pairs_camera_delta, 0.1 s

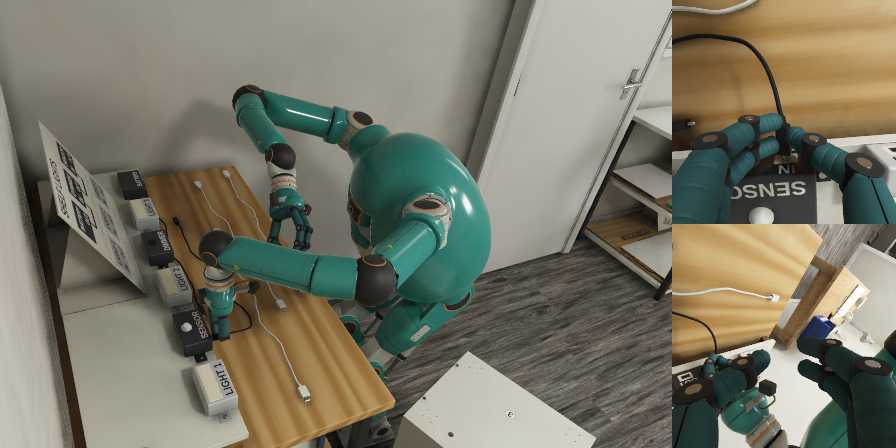R -101 63 1251, 13 94 -32, 79 -29 -53, 23, tips 0 -21 145, 12 20 147, -12 20 147. L -248 235 1211, -9 80 59, 33 59 -74, 3, tips 0 10 143, 12 -10 146, -12 -10 146. Base. Camera 985, 13 -81 -57

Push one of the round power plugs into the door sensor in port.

R: position x=-1 y=+0 z=+0 grip=+1 thumb thumb_x=+0 thumb_y=+0 thumb_z=+0 index index_x=+0 index_y=+1 index_z=+0 middle middle_x=+0 middle_y=+1 middle_z=+0 | L: position x=-8 y=+2 z=-4 rotation rx=-0.3 ry=-0.4 rz=+0.5 grip=-3 thumb thumb_x=+0 thumb_y=-37 thumb_z=-29 index index_x=+0 index_y=+35 index_z=-22 middle middle_x=+0 middle_y=+35 middle_z=-22 | base forward=+0 left=+0 turn_left=+0.0
